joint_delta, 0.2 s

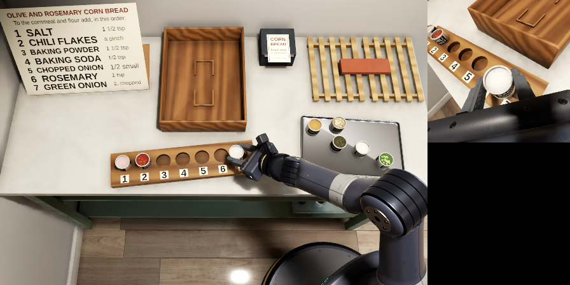R joints -4 39 102 135 17 34, 621 86 91, 74 26 -61, 33 -94 0, 44. Torso joints 512. Base. Camera 319 375 1202, 31 -21 -93, -57 -82 0

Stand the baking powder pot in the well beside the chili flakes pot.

R460537422374476627490 B500500500
